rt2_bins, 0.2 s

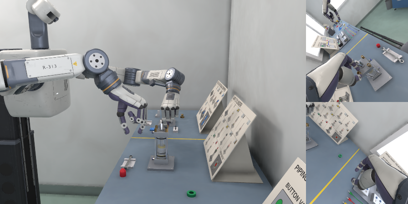R 500 -370 272, 0 0 -100, 98 17 0, 12, tips 15 28 124, 16 66 126, 7 44 74, -10 40 66, -22 39 60. L 582 20 176, 0 -1 -100, 16 99 -1, 3, tips 15 -34 124, 17 -60 125, 7 -44 64, -10 -41 57, -22 -42 51. Base. Camera 629 -1146 517, -9 98 -20, 100 9 -1

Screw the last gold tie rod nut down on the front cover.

0 128 128 128 128 128 128 223 128 128 128 128 128 128 128 128 128 128 128 128 128 128 128 128 128 128 129 127 189 238 129 129 128 128 128 128 128 128 128 128 128 128 128 128 128 128 128 128
